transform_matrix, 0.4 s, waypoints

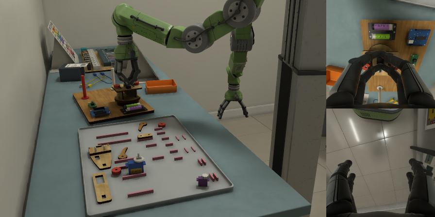R 71 -458 601, 0 0 -100, 99 13 0, 126, tips 18 -74 147, 18 74 147, -18 74 147, -18 -74 147. L 556 2 940, 0 0 -100, 89 45 0, 0, tips 18 5 147, 18 -8 147, -18 -4 146, -18 8 146. Base. Camera 314 1283 1314, 8 -93 -36, -100 -7 -3
right matrix: -0.132 0.991 0.000 0.071 0.991 0.132 0.002 -0.458 0.002 0.000 -1.000 0.601; gripper: 0.126; thumb: 0.018 -0.074 0.147; index: 0.018 0.074 0.147; middle: -0.018 0.074 0.147; ring: -0.018 -0.074 0.147
left matrix: -0.450 0.893 0.002 0.556 0.893 0.450 -0.003 0.002 -0.004 0.001 -1.000 0.940; gripper: 0.000; thumb: 0.018 0.005 0.147; index: 0.018 -0.008 0.147; middle: -0.018 -0.004 0.146; ring: -0.018 0.008 0.146
base: 0.000 0.000 0.000

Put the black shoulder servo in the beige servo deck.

right matrix: -0.131 0.991 0.000 0.070 0.991 0.131 0.002 -0.459 0.002 0.001 -1.000 0.601
left matrix: -0.449 0.894 0.001 0.556 0.894 0.449 -0.001 0.001 -0.001 0.000 -1.000 0.970; thumb: 0.018 0.001 0.145; index: 0.018 -0.004 0.145; middle: -0.018 0.000 0.144; ring: -0.018 0.004 0.144
